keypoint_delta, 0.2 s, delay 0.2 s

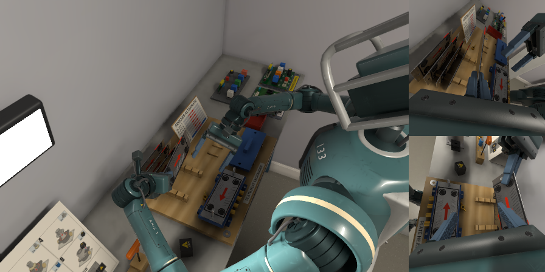R 31 768 649, -48 76 -43, -88 -44 20, 91. L -99 775 597, 39 56 73, 92 -26 -29, 3. Base. Camera 946, 2 71 71, 100 -2 0

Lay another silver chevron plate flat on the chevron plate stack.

R467481524453496507482446477 L505497486507480507519488499 B500500500
